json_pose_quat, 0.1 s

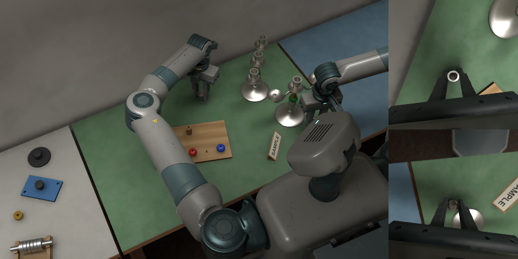R 432 -275 26, 0 0 -100, 17 98 0, 29. L 713 39 26, 0 0 -100, -77 -64 0, 29. Base. Camera -280 407 1388, 53 -17 -83, -38 -92 -5
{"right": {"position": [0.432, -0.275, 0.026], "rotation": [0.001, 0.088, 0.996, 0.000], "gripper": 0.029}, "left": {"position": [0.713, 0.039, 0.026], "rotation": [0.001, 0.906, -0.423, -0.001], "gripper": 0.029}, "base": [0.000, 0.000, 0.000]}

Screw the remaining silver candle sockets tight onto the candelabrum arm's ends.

{"right": {"position": [0.432, -0.274, 0.030], "gripper": 0.000}, "left": {"position": [0.712, 0.039, 0.030], "gripper": 0.019}}
